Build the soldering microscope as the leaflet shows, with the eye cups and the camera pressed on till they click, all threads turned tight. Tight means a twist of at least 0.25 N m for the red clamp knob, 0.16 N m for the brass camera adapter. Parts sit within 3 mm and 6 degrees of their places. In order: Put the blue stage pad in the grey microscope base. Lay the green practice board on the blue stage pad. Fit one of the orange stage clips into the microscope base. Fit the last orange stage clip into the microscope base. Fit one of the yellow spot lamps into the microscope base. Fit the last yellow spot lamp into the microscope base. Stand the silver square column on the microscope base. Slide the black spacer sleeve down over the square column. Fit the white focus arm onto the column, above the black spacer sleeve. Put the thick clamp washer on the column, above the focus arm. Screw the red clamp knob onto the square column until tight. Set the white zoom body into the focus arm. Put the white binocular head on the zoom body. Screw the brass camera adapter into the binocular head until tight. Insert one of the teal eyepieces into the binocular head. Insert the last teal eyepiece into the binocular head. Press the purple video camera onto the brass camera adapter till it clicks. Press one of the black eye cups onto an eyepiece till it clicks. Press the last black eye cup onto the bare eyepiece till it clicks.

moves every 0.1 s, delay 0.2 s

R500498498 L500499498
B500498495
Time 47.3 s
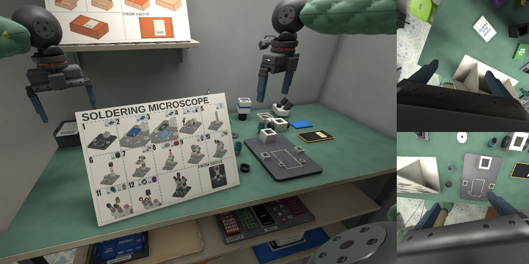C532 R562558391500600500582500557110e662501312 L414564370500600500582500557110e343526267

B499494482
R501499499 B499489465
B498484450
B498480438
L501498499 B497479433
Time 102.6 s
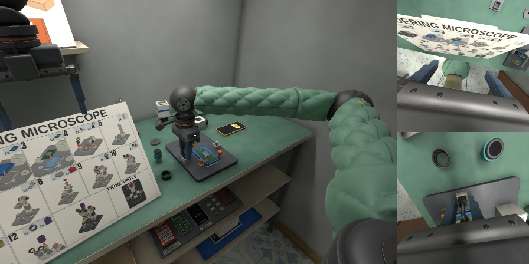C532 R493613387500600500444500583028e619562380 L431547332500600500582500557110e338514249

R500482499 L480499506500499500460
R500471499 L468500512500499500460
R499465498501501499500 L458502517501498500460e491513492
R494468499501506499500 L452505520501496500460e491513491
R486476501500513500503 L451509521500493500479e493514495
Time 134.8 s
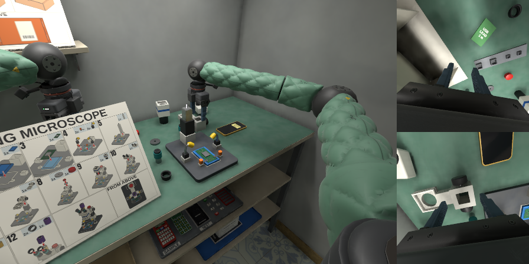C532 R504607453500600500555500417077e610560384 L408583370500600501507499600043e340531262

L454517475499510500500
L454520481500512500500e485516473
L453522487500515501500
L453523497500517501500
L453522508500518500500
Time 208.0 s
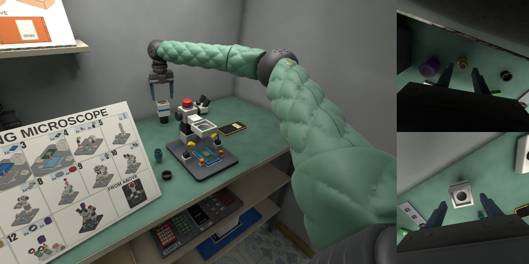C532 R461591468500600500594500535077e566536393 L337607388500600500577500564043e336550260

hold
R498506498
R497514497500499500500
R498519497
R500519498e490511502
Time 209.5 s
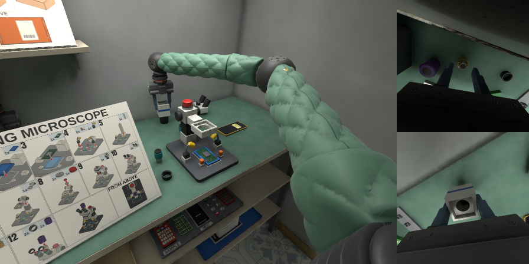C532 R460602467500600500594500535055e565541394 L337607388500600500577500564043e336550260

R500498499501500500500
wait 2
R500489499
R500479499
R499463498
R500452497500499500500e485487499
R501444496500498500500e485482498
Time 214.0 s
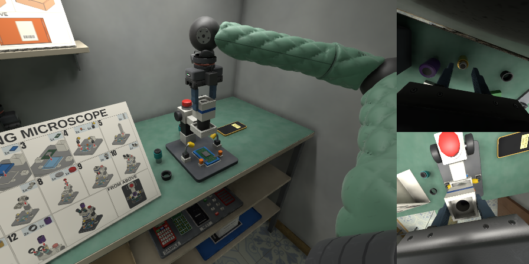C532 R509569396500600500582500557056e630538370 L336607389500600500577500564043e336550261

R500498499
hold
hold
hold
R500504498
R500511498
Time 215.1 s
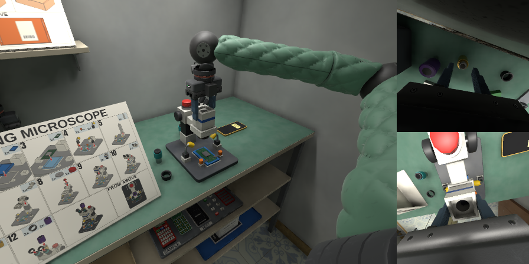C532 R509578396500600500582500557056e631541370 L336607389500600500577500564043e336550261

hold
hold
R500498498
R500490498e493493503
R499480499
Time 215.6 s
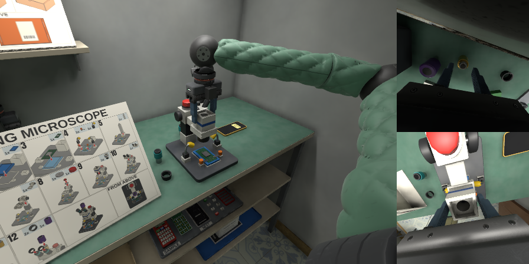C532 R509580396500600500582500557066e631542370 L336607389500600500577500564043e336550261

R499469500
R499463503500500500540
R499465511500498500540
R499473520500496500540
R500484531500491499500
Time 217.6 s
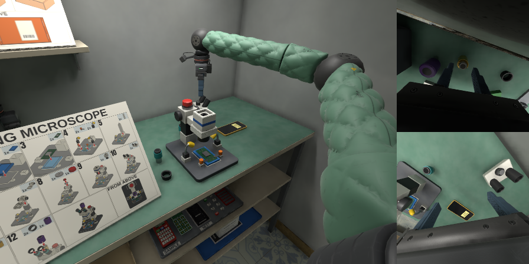C532 R508580467501600499501501600109e605538384 L336607388500600500577500564043e336550260

R499516547501481500500
R499516546501483500500e450509515
R499517540501488500500e451510513
R499517531502493500500e456512512
R500515518e468510508
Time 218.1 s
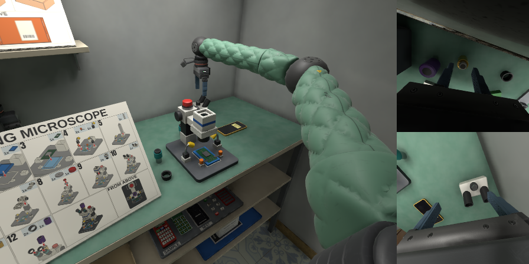C532 R507589490501600498470502595109e587541390 L336607388500600500577500564043e336550260

R500512507501499500500e477511506
R501505501e483508504
R500501499
hold
hold
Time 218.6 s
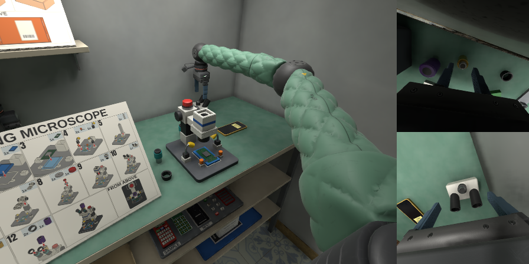C532 R508597499500600499464501593109e579544393 L336607388500600500577500564043e336550260

hold
hold
hold
R501497498
hold
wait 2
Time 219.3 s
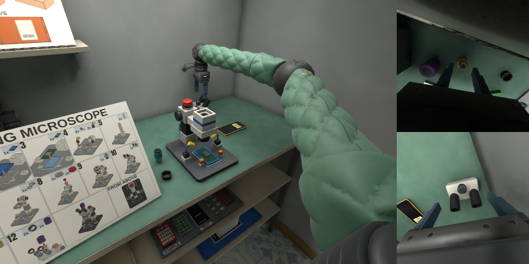C532 R508597499500600500464500593109e579544393 L336607388500600500577500564043e336550260

R499507498 L500506498500503500500
R498517498 L500513498500506500500
R499528498501500500500 L500519499500505500500
R499534498 L500520499
R500531498 L501516499
R500526498e485514504 L501510498500500500476
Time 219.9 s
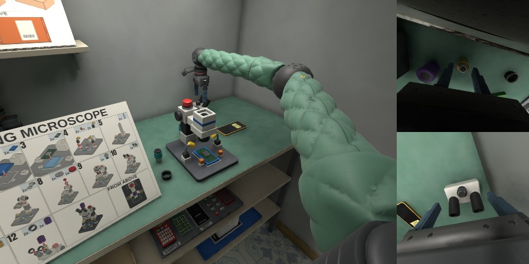C532 R507602499500600500464500593109e579547393 L336611388500600500580500560043e336552260

R500517498 L500504498
R500509498
R500503498
hold
hold
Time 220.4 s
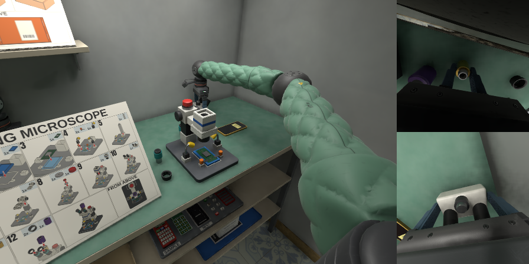C532 R507617499500600500464500593109e580552393 L336618388500600500581500559029e336555260

R500498499500500500477 L500498499
hold
hold
R500497498
hold
hold
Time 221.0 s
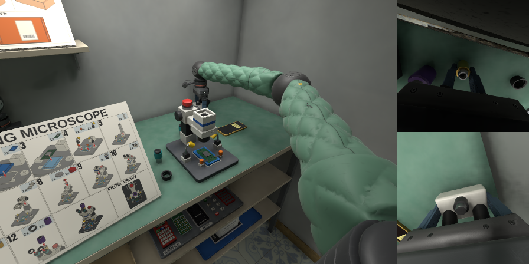C532 R507618499500600500464500593095e580552393 L336618388500600500581500559029e336555260

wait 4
R500496498
hold
hold
R501487496
R503478492
R508471480500503500500
R514468467500506500500
R520467458500512500500e536491489
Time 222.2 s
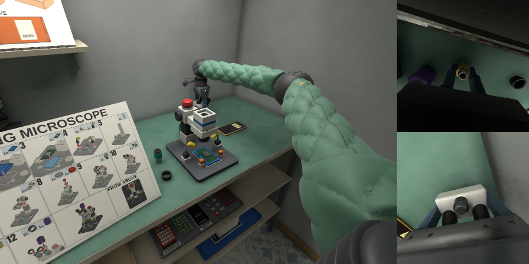C532 R508614498500600500464500593096e582551392 L337618388500600500581500559029e336555259

R521470454500516501500e538492487
R520472453500519501500e537493485
R520472453499520500500e533495485
R518472453499520500500e529497486
R516472452499520500500e530499484
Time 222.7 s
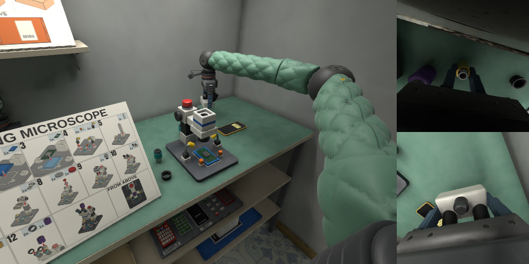C532 R517600477500600502486498599096e606545384 L336618388500600500581500559029e335555260

R513471450500520500500e527500485
R509470449500520500500e522500487
R504471450499520501500e517499489
R500471450499520501500e513498491
R496471450499520500500e508497494
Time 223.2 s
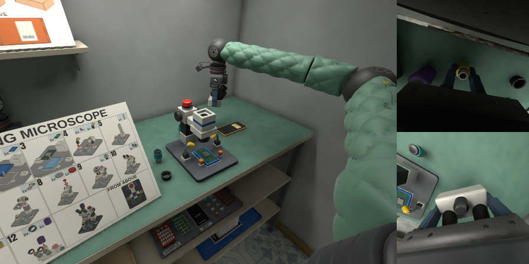C532 R525587452500600502523498597096e625545374 L336618388500600500581500559029e335555260

R492471449500520500500e504494496
R488472451500520501500
R485472451499520501500
R482472451499520501500
R481473452499519500500
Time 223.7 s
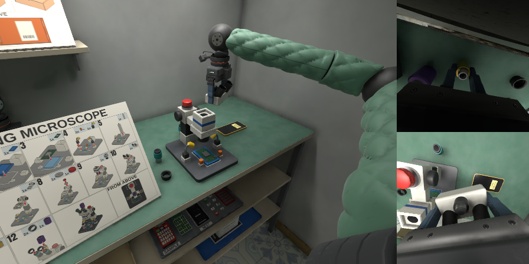C532 R522573427499600502556499583096e633543368 L336618388500600500581500559029e335555261

R480475452500517500500
R481481454500514500500e489489506
R484492461499509501500e490491505
R488502470499505501500e493495504
R493509483
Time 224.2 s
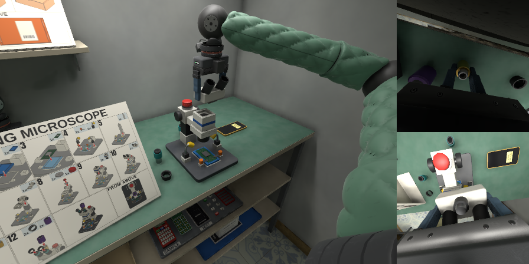C532 R513562403499600502579499561096e631539369 L336618388500600500581500559029e336556261

R497510493500501500500
R499506498
R499500498
hold
hold
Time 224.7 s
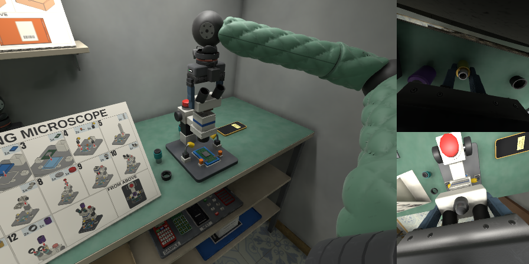C532 R510566395499600502582500557096e631539369 L336618389500600500581500559029e336556261

hold
hold
R500498499
hold
hold
hold
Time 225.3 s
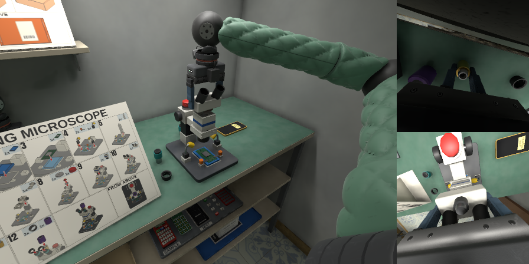C532 R510566395498600502582500557096e631539369 L336618389500600500581500559029e336556261

R499498498
R499500498500500499500
R499501498
R499501498500501500500
R500501498
R500501498
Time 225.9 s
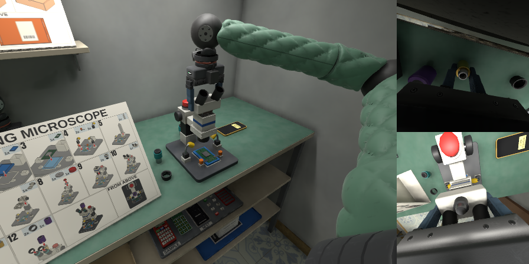C532 R509568395499600502582500557096e631539369 L336618388500600500581500559029e336556261

R500502498
R500502498
R500502498
R500501498
R500500498
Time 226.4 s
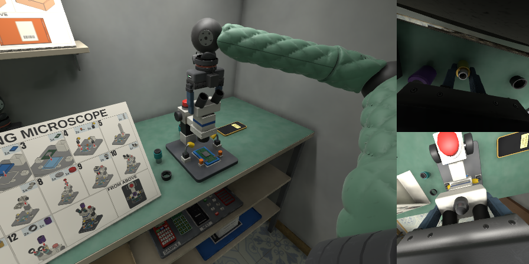C532 R509570395499600502583500556096e631540369 L336618389500600500581500559029e335556261

hold
hold
R499498499500500500510
hold
hold
R500499498
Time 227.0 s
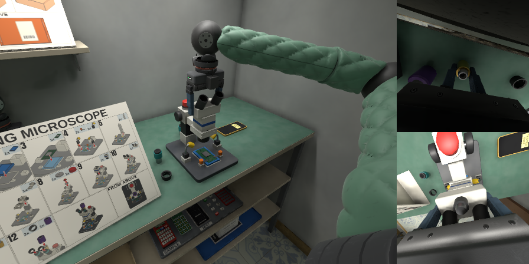C532 R509571395499600502583500556097e631540369 L336618389500600500581500559029e336556261

R500498498 L500497499
R500490498 L501491498500496500500
R500481498 L504483494500491500500
R500469498 L513476484500483500500
R500461498e489484504 L524474474501477500500
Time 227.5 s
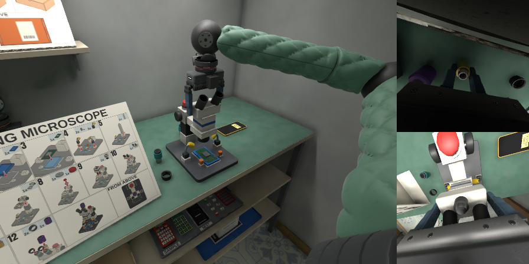C532 R509570395499600502583500556106e631540369 L336617388500600500579500561029e336555261

R501459498 L535477464501474499500
R503464499 L542482458500474499500
R512475504 L546485457499474499500e490493476
R522484510 L548486459499475499500e493490481
R535492517 L552482463500474499500
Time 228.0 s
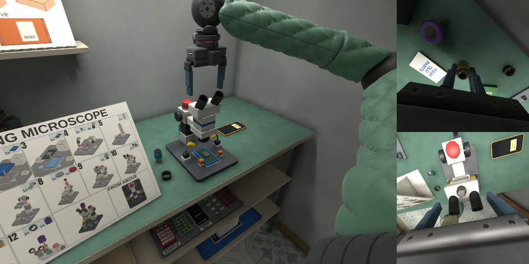C532 R510553395499600502583500556106e629534370 L350606375499600501550499587029e330549249

R543496520499500499500 L553478470500473499500
R547499522 L554472481500472499500
R546501522 L555468493500471499500
R542506520e519513486 L553466506500471499500e517479531
R538511518 L552467516500472500500e523476540
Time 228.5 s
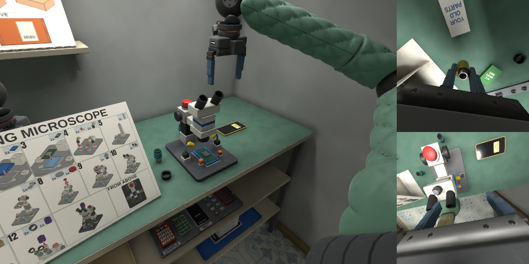C532 R526548403499600501583500556106e639540364 L374598359500600501509499600029e327542241

R531517514 L550469524500474500500e527479545
R526523512 L549471529500475499500e531481548
R521529509 L548473531500476499500
R518535506500500499500 L549475530501476500500
R514541504 L551476529501476500500
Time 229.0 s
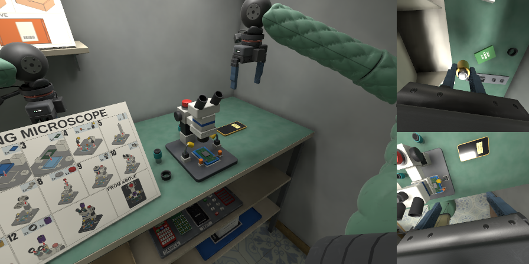C532 R547557414499600500583500556106e649548355 L404580368500600500455499589029e338529259

R509545503 L553476527501476500500
R505547501500500500500 L553477524501476500500
R502547499 L554477522501476500500e544482538
R501542498 L557477520501476499500e547480536
R500532499 L556477517501477500500
